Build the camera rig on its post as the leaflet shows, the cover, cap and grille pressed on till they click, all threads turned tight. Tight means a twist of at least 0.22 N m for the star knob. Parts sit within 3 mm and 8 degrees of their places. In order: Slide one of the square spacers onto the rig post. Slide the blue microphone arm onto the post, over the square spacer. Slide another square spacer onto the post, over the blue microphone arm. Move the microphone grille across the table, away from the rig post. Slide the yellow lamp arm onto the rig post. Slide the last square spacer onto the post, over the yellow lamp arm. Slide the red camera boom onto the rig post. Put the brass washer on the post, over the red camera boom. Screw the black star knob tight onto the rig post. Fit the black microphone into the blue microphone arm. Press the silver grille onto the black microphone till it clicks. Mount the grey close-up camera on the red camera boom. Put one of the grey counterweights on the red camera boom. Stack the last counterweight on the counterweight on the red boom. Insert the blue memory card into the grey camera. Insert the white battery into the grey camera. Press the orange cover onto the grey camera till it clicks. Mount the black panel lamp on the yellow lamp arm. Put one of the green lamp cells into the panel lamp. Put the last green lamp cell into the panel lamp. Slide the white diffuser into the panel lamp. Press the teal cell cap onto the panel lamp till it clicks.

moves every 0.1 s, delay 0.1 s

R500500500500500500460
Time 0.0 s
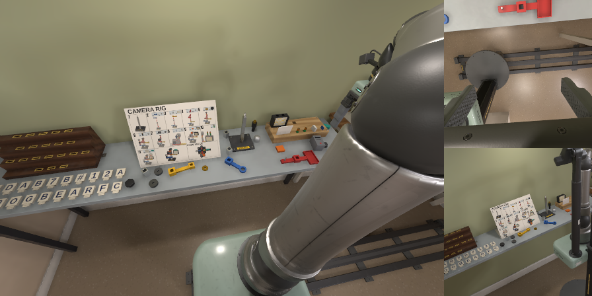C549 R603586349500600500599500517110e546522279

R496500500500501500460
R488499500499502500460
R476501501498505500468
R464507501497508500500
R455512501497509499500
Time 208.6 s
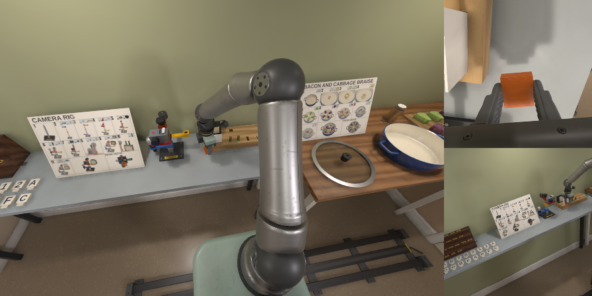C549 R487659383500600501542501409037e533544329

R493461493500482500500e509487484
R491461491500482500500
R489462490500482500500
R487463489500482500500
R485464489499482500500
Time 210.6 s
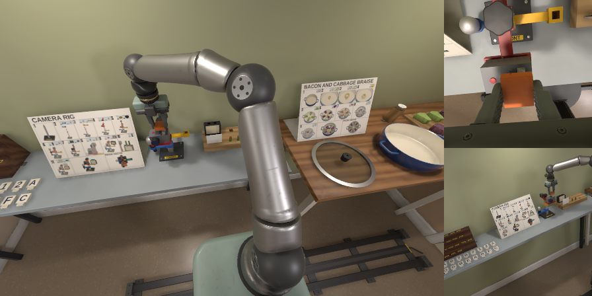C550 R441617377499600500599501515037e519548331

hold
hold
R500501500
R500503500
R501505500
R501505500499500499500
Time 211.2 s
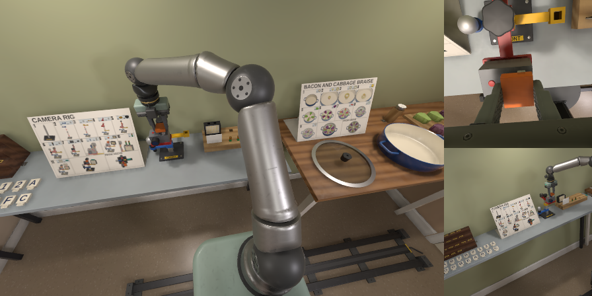C549 R441618377500600500599500516037e518548331

R500504500
R500505500
R500505500
R500505500
R500505500
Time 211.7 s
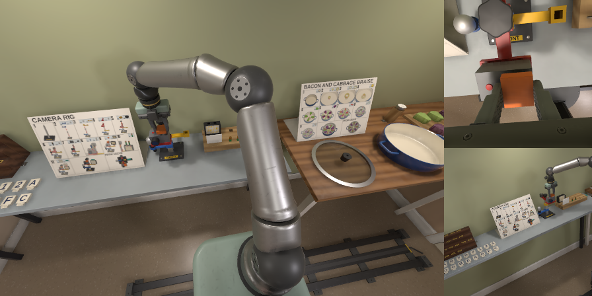C549 R441621377501600499599500516037e518549332

R500504500
R500503500
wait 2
R500503500
R500505500
R500507500
R500509500
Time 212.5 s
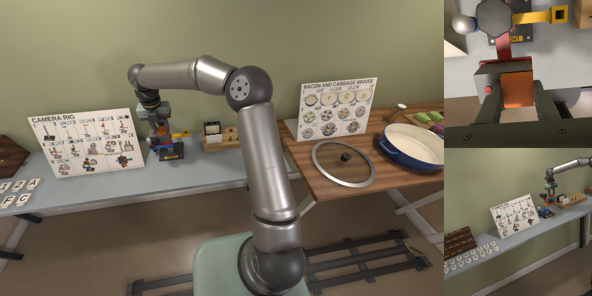C549 R441623377500600500599500516037e518549332

R500511500
R500512500
hold
hold
R500512500
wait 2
R500506500
R500501500499499499510
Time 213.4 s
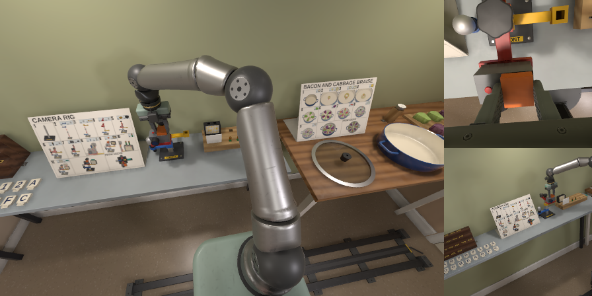C549 R441623377500600500599500516037e518549332

R500500500500499500508
R500499499500500500500
hold
R500498500
R500490501
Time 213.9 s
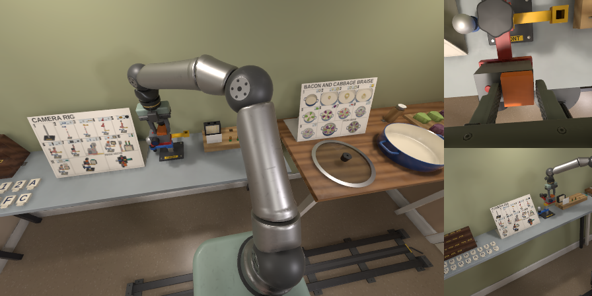C549 R441622377500600500599500516045e518549332

R501480501
R504476503501500500500
R509478509502500500540e507495497
R519488519503500500540e513498501
R528500528504500501540
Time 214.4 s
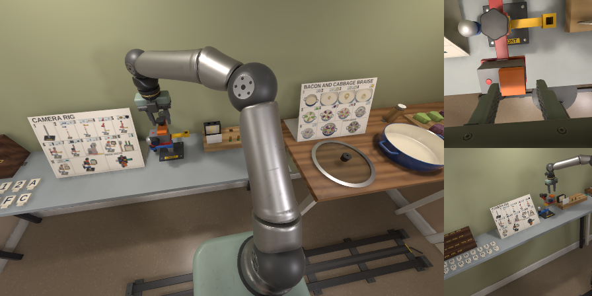C549 R444612380500600502599500516063e519547330

R534511533504500501530
R536518535505500501500
R537523536505500501500
R536525535505500501500
R535528534505500501500e520509510
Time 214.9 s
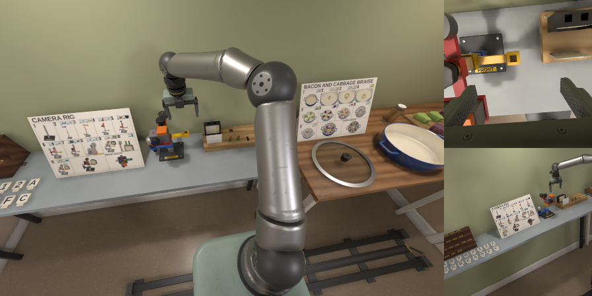C549 R463620399498599510599500516108e530547332

R535529533506500501500e520510511
R534530533506500501500e518511511
R532531532505500501500e516513512
R531533530505500501500e514515512
R528533527505500501500e513515511
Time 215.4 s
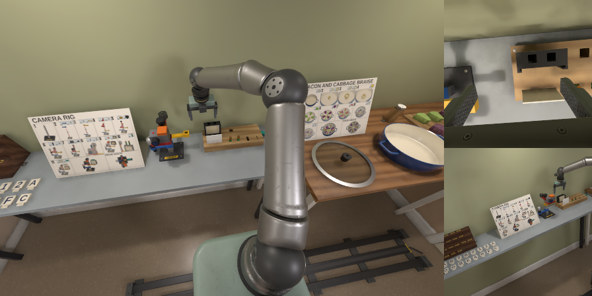C550 R482638417496598520599500516108e540554338

R520528519504500500500e509512509
R511521511503500500500
R505511505
hold
hold
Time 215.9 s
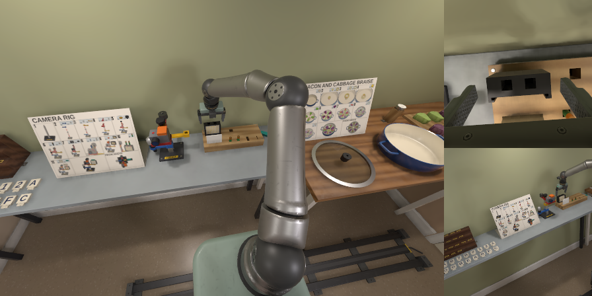C550 R490649425496597525599500517108e544559343

hold
hold
R500507500
R500514501
R499518501
R499518500
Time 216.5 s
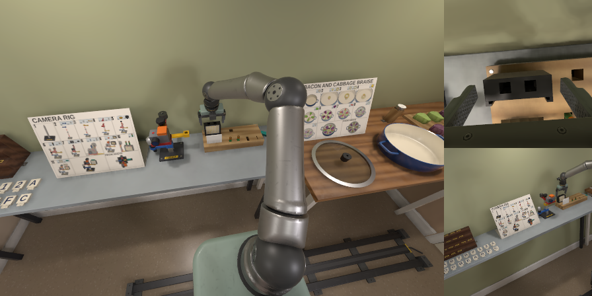C550 R490653425496597525599500516108e544561344

R500515499
R500510500
R501505500
hold
hold
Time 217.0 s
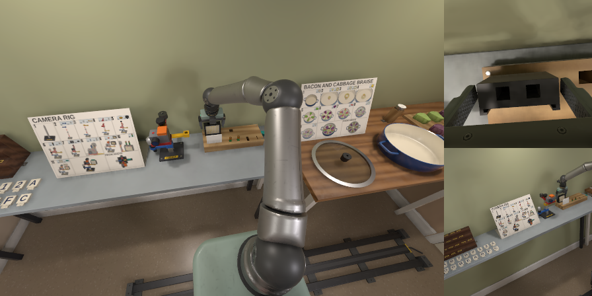C550 R490659425496597525599500516108e543563346

R500500500501500500460
R500500500500500500460
R500499500500500500460
R500499501500500500490
R500500500500500500490
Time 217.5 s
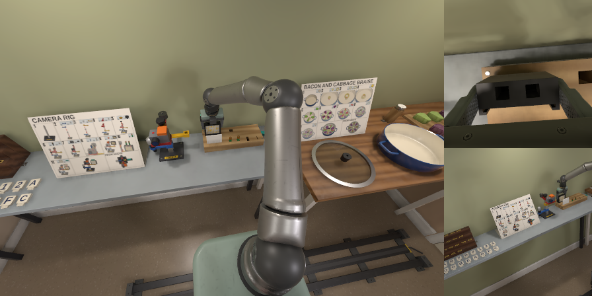C549 R490659425496597525599500516092e543563345

R499500500500500500490
hold
hold
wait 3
R500491500
R500480499
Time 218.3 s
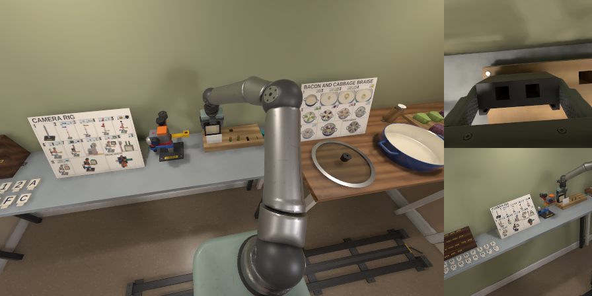C550 R490659425496597525599500516092e543563345

R498469498e503489491
R494462496e502486489
R485458489e495482486
R475458482e489480485
R468464477e486482486
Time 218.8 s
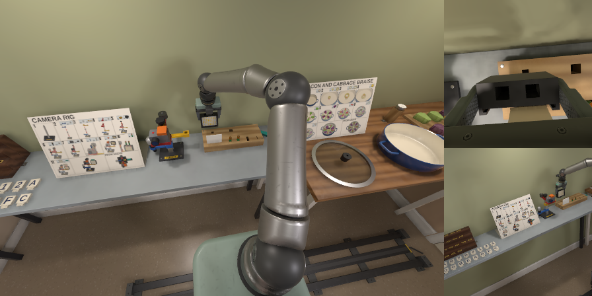C549 R485639421496597526599500516092e542556340

R464471474
R461477472
R459482472
R464492475
R472501480
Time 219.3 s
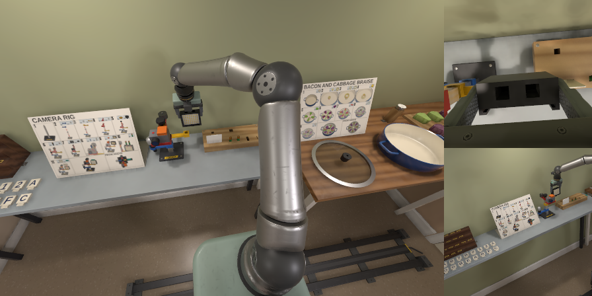C549 R464626407496597526599500516092e533547333

R483508488
R493512495e498504504
R499509499
R501503500
hold
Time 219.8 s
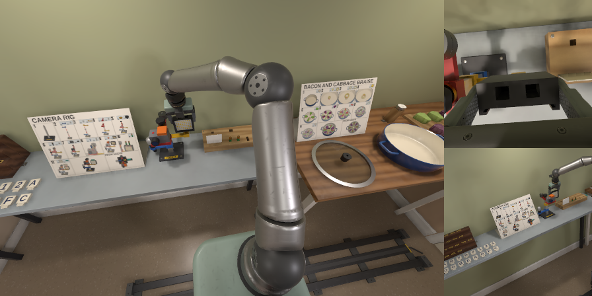C550 R458630402496597525599500516092e528548333

hold
R500500500
R500502500
R500504500
R500505500
R500504500
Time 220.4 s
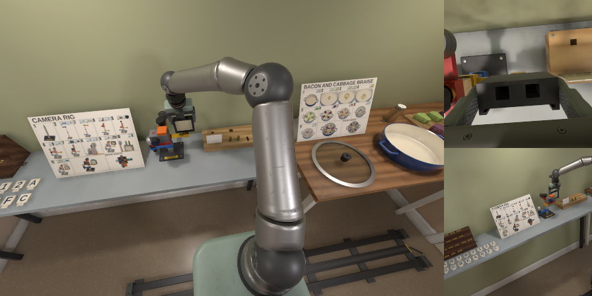C550 R458631402496597525599500516092e528548333

R500504500499500500500
R500504500
R500504500
R500505500
R500505500
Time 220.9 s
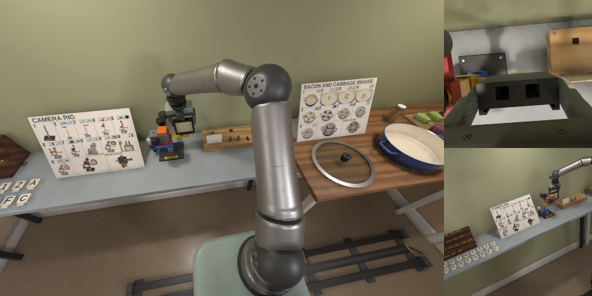C549 R458633402496597525599500517092e528549334

R500504500
R500504500
R500505500
hold
hold
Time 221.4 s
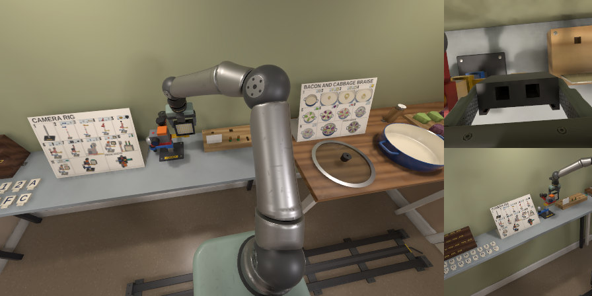C549 R458636402496597525599500516092e528550335

R500501500500499500510
R500501500500500500507
R500501500500500500500
hold
R500499500
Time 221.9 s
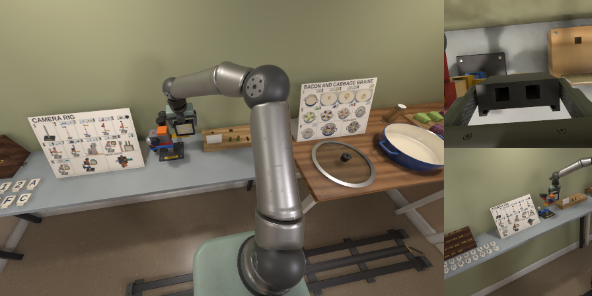C549 R458636402496597525599500517099e528550334

R500492500
R500483500
R500477500
R501475501500500500460
R507474501499500500460
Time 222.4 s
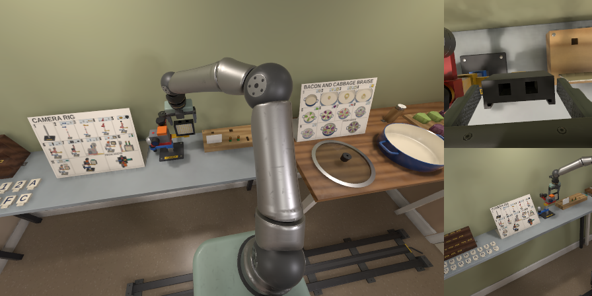C549 R458630402496597525599500517099e528548333

R515476501497500499460e511496496
R528483503496500499471e519496497
R541494505496500499500e524495495
R548504506496500499500e527497496
R549512505495500499500
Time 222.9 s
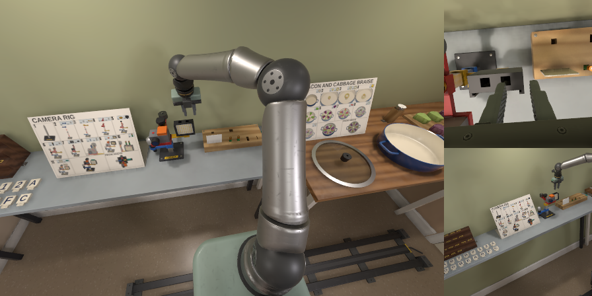C549 R470620403497598520599500517030e536544330

R549518506495500499500
R548522505495501499500
R545527505495501499500
R542532505495500500500e523512508
R539536504495500500500e523516511
